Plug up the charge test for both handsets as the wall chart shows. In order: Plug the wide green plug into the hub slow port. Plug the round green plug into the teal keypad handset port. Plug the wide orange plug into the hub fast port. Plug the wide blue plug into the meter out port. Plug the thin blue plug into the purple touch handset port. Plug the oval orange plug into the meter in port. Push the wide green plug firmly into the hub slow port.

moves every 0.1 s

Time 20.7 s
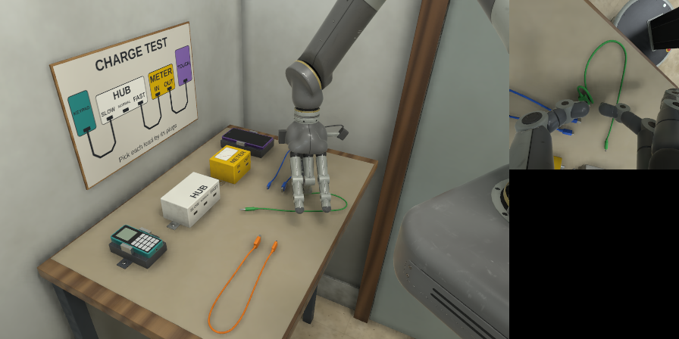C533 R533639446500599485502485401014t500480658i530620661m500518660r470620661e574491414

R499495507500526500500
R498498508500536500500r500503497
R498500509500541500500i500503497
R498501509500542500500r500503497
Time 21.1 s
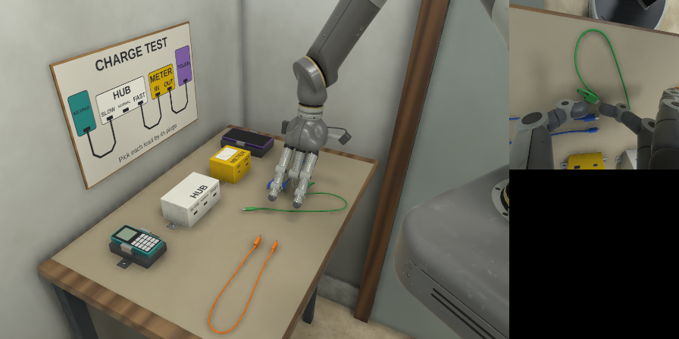C533 R532639450493599487449485415014t500480658i530619662m500518660r470618662e573490413

R498502508500539500500i500503497r500503497
R499503507500532500500i500503497r500506494
R499505505500521500500i500503497
R499506503500511500500
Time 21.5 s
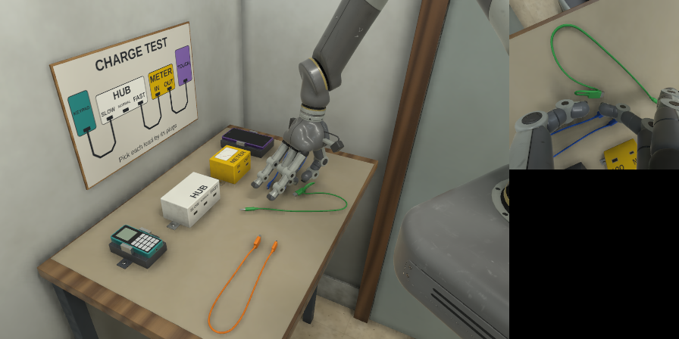C533 R531640452488599491418485444014t500480658i530616664m500518660r470618663e571490413

R500504502501505500500
R500501501
Ri500506495
hold
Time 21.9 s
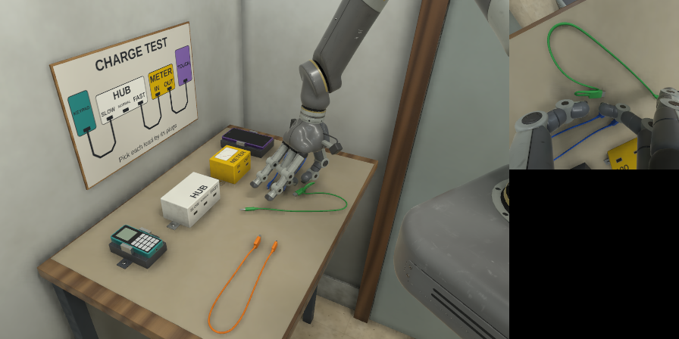C533 R531641453488599492417486446014t500480658i530616664m500518660r470619662e570491413

hold
Ri500505496
Ri500505496
Ri500505496
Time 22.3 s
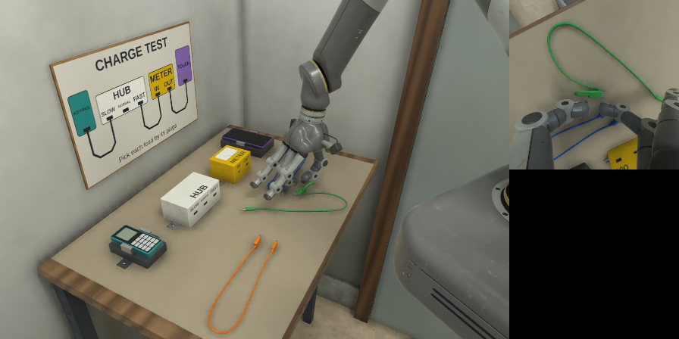C533 R531641453488599492417486446014t500480658i530621660m500518660r470619662e571491413

Ri500504496
Ri500503497
R500500500500501500500
R501498500499506500500t500503499i500499500m500495498r500505496
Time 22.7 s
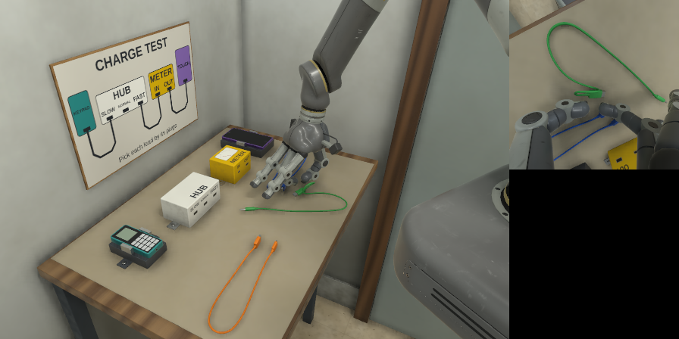C533 R531641453488599492416486448014t500480658i530624657m500518660r470619662e570491413

R503497500499513500500t500502500i500501499m500498500r500506495
R504497499500522500500t500504498i500498502m500494497r500504496
R503498499500530501500t500499500i500502499m500500501r500504496
R504499499500535501500t500500501m500501501r500502498e491492491
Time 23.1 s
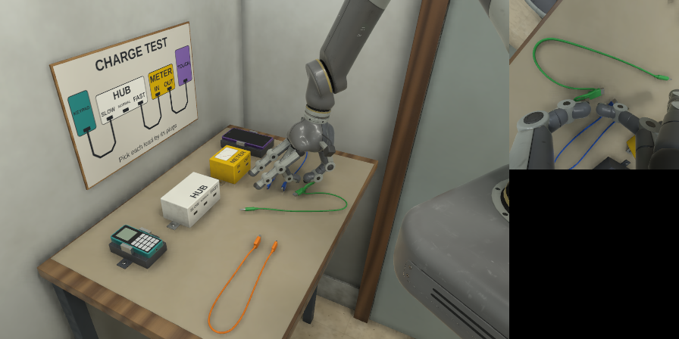C533 R532640453485599496404485476007t500483657i530624658m500513658r470623659e570488411

R505500500500537501500t500500501
R504500499500537500500
R504500499500537500500
R503500499501537501500
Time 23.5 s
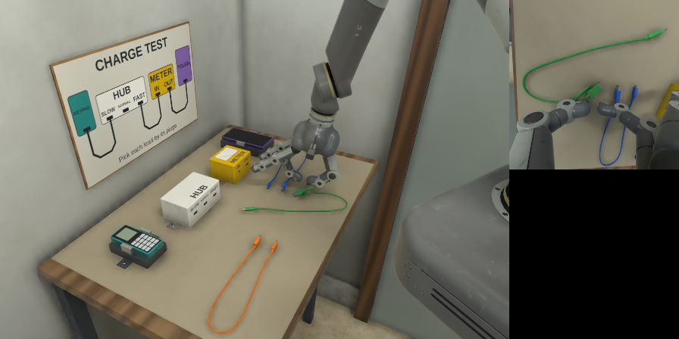C533 R534640453485599506410484540010t500482658i530625657m500515660r470625657e564485407

R503500499501536501500
R503501499500532500500
R503501500500527500500
R503502499500519500500
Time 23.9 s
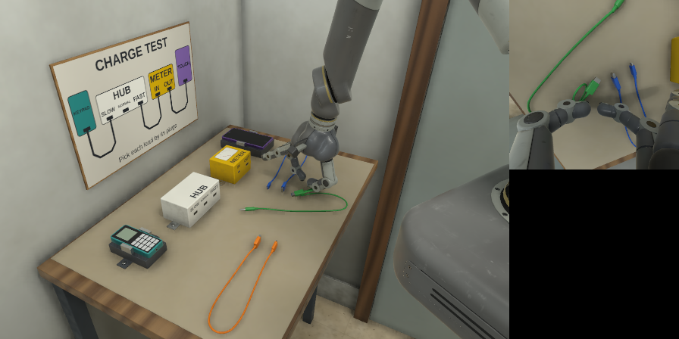C533 R536640453488599512438483576010t500482658i530625657m500515660r470625657e557484402

R502502500501510500500
R501502500501504499500
hold
hold
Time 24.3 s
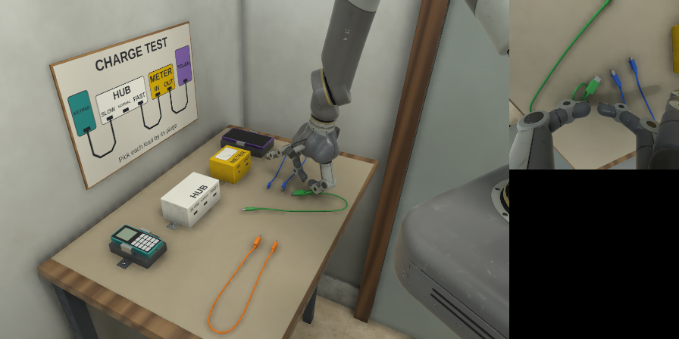C533 R536641453490599514442483580010t500482658i530625657m500515660r470625657e555484401

hold
hold
hold
hold
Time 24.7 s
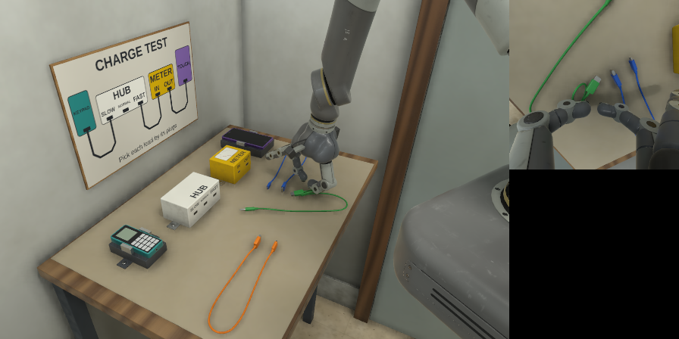C533 R536641453490599514442483580010t500482658i530625657m500515660r470625657e555484401

R499498498499505500500t500498500m500502500
R499497496499512500500
R499498495499521500500
R499499494499527499500
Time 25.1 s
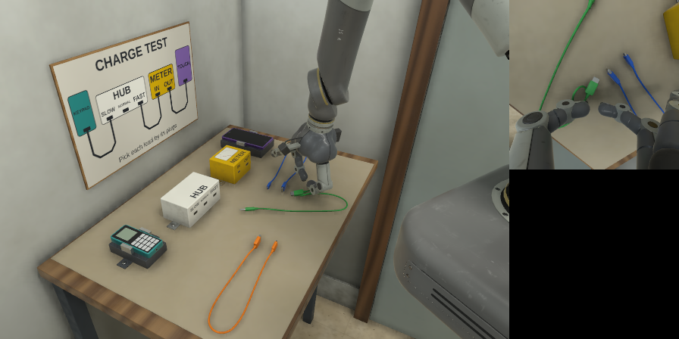C533 R536640451493599514463484592013t500481658i530625657m500517660r470625657e550484398

R500500494499527499500
R499501494499524499500
R500502496499517499500
R500502497499510499500e485506492
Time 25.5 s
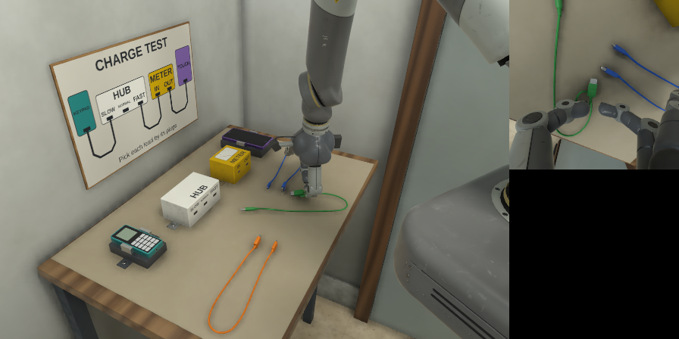C533 R536641449499599514494486599013t500481658i530625657m500517660r470625657e539486392

hold
hold
hold
hold
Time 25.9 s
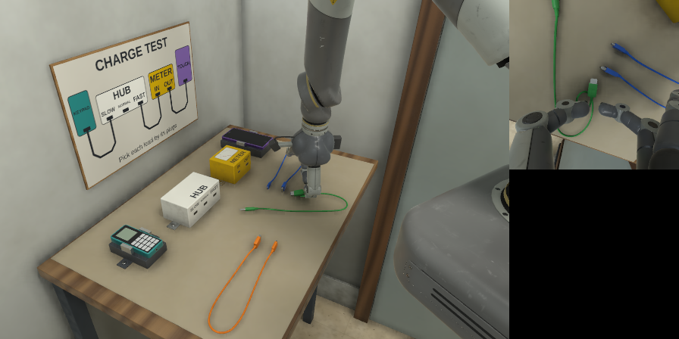C533 R536641449499599513495487599013t500481658i530625657m500517660r470625657e537486391

hold
hold
hold
R497504496501503500500t500502499m500498499r500499501
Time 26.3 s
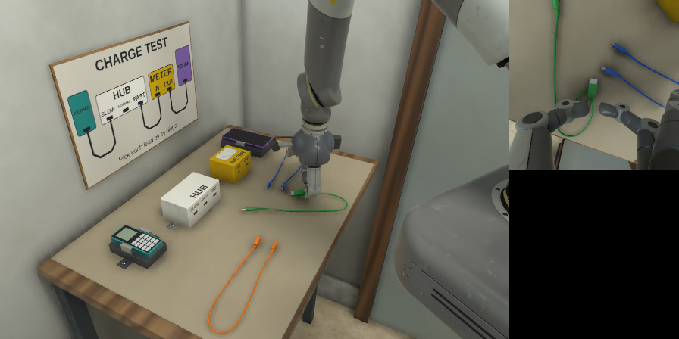C533 R536641449499599513495487599013t500481658i530625657m500517660r470625657e537486391

R494507492502506500500t500504498i500497502m500494497r500496504
R493508491502506500500t500502499i500499500m500498499r500499501
R494508492502505500500t500504499i500497502m500495498r500496503
R497506496502503500500t500500501i500502498m500502502r500502498
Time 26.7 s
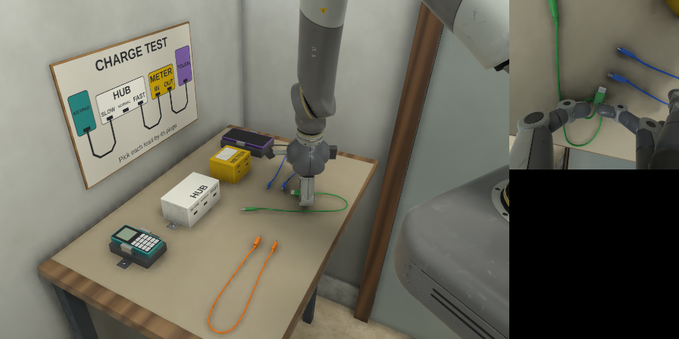C533 R533645445501599517504483599006t500484657i530622658m500513658r470621660e533488389

R499505499t500499501
R500504501
R500503503
Rm500502502
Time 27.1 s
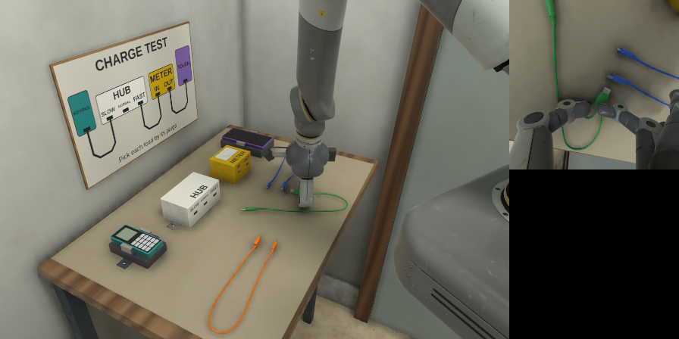C533 R533646446501598517504483598008t500483658i530624657m500514658r470624657e533489390

R501502501m500503502
Rm500503502
hold
hold
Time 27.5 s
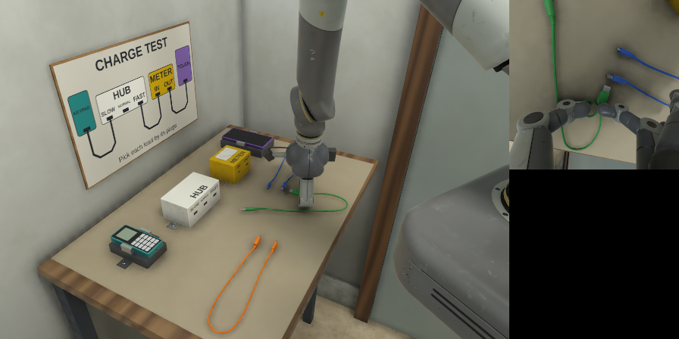C533 R533646446501598517504483598010t500482658i530624657m500515659r470624657e533489390

Rm500502502
hold
R500500504m500502503
R500499507
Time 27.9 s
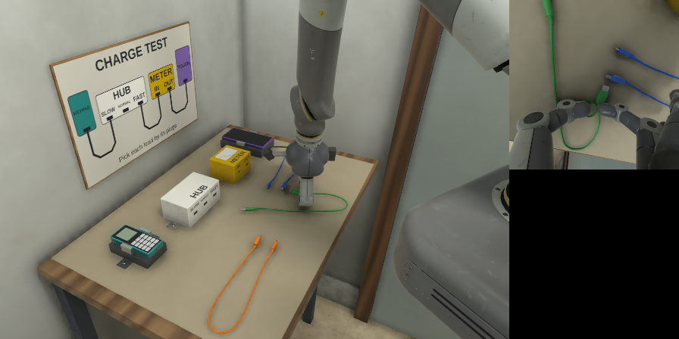C533 R533646447501598517504483598010t500482658i530624657m500516660r470624657e533489390

R501500508
R501501506
R501502504
R500503503
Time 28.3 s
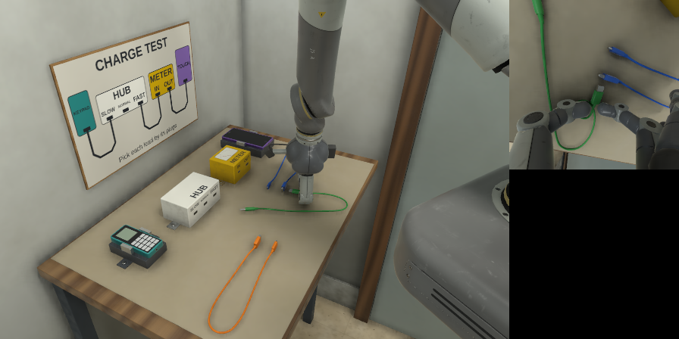C533 R533646449501598517504483598010t500482658i530624657m500516661r470624657e533490391

R500504502
R499504500m500501501
Rm500499499
R500502501t500502501m500494498
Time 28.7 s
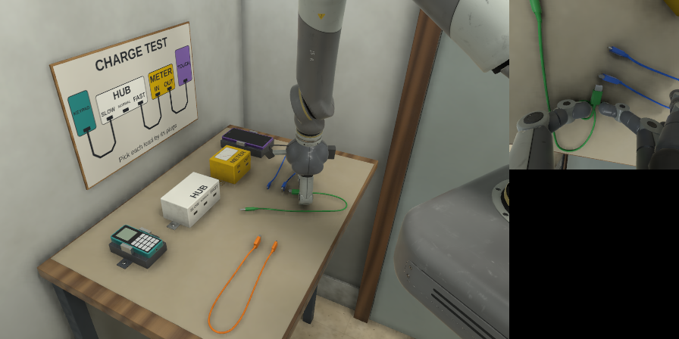C533 R533646449501599517504483598011t500483657i530624657m500517661r470624657e533491391

Rt500504501m500493498
Rt500501501
Rt500503499i500499501m500494497r500499501
Rt500503498i500497503m500494496r500495504
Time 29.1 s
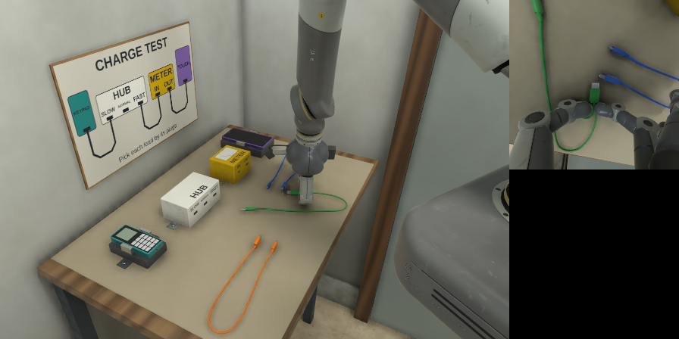C533 R533646449501599517504483599003t500484657i530624657m500510659r470624657e533491391

Rt500504499i500496504m500495497r500494505
Rt500499501i500501499m500499502r500501499
R500499502t500498501m500501502
R500496502t500506498i500499500m500493497r500501499
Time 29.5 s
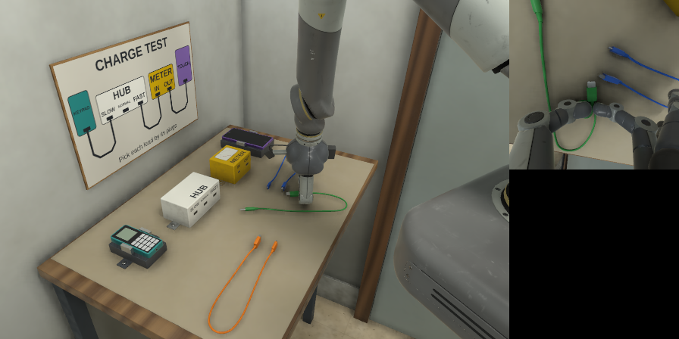C533 R533646449501599517504483598001t500484657i530623658m500508659r470623659e533491391

R500493501t500513493i500494505m500482488r500493506
R500490500t500518490i500492506m500476483
R500490500t500516491i500492506r500492506
R500492500i500492506r500492506
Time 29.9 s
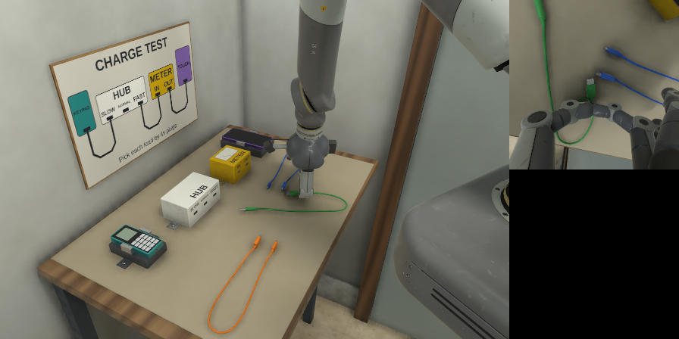C533 R533642449501598517504483598000t500488656i530615664m500505657r470615665e533488389

R500495500t500515491i500492505m500478485r500492506
Ri500492505r500492505
Rt500513492i500492505m500479486r500492505
Rt500510494i500492505m500484490r500492505
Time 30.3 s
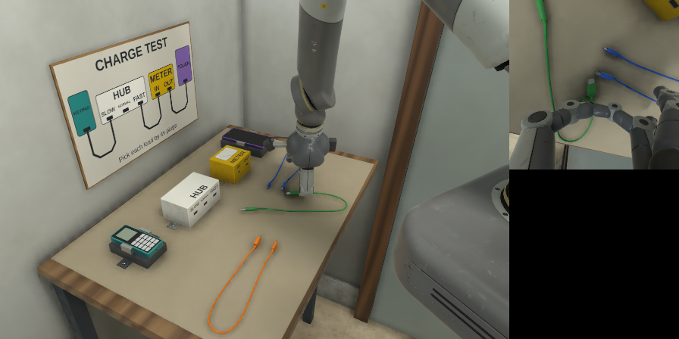C533 R533641449501599517504483598000t500488656i530606670m500505657r470605671e533488388

Rt500506496i500492505m500490494r500492505
Ri500491504r500491504
Rt500506496i500496502m500491494r500496502
R500498500t500501499i500509495m500499498r500509494
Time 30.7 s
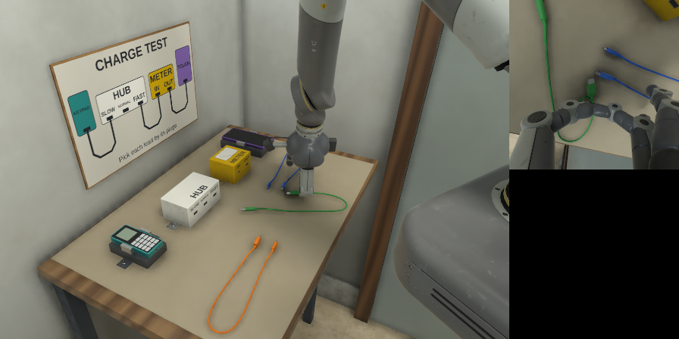C533 R533641449501599517504483598000t500488656i530598674m500505658r470597676e533488388

R500497500t500494500i500517490m500509501r500517490
Rt500492501i500523485m500513502r500523484
Ri500519487r500518486
Rm500506502r500513490
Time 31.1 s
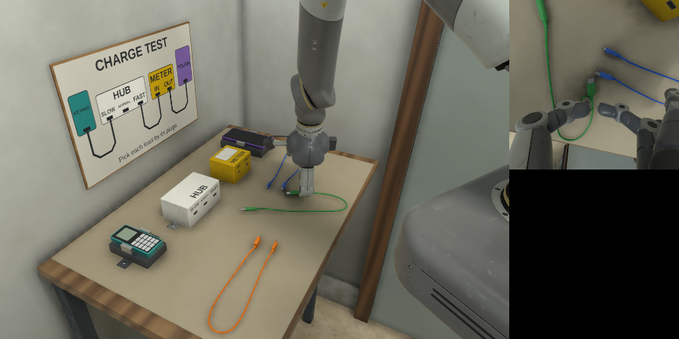C533 R533641449501599517504483598011t500482657i530619661m500516659r470618662e533487388

Rt500498501
hold
hold
hold
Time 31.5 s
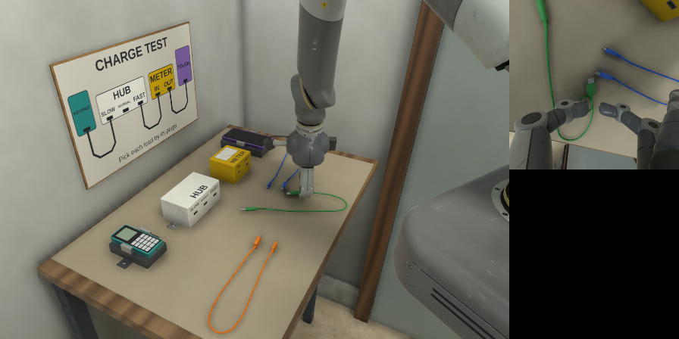C533 R533641449501599517504483598015t500480658i530624657m500518660r470625657e533487388

R500499500499500500500t500502500m500499500
R499496500497499501500m500497499e498501499
R499494501494497501500t500505498i500496503m500493497r500497502e499501500
R499496501489494500500t500502499i500499500m500497498r500499500e501506507
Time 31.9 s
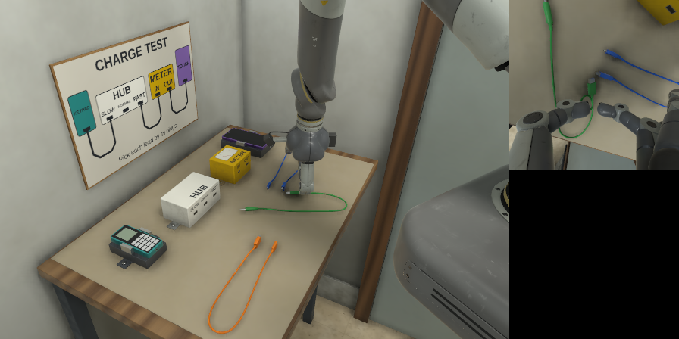C533 R533639449499599510501490599008t500482657i530622659m500514659r470622659e533487387

R500500501485492499500t500505498i500495504m500493497r500497502
R500504502488494499500t500499501i500503497m500503502r500505496
R500507501494497500500t500499501i500503498m500503502r500508493
hold
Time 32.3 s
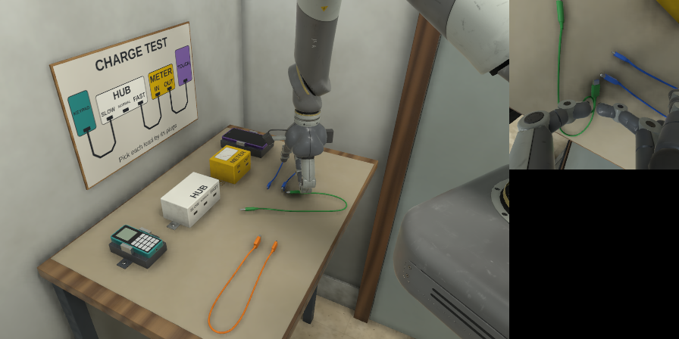C533 R533641449500600496493504600008t500483657i530624657m500514660r470622659e533492393

Rr500504496
R500500500500500500500
hold
hold
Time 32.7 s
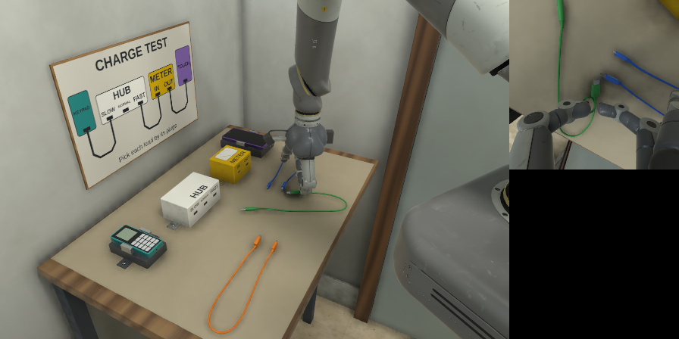C533 R533641449500600496493504600009t500483658i530625657m500515660r470624657e533493393

hold
hold
R497502503
R495505506
R494506508500499500500
